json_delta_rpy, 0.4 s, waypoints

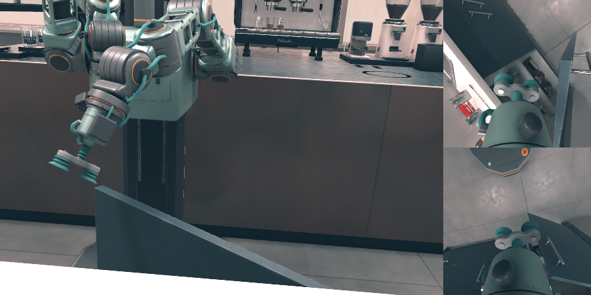R 459 15 926, 0 0 -100, 0 100 0, 40. L 803 69 926, 47 -33 -82, -37 77 -52, 40. Camera 1423 332 1180, -95 -5 -30, -7 100 5

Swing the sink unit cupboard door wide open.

{"right": {"position": {"x": 0.0, "y": -0.1, "z": 0.0}}, "left": {"position": {"x": 5.3, "y": 9.8, "z": -50.3}, "rotation": {"roll": 0.0, "pitch": 0.0, "yaw": 0.5}}}
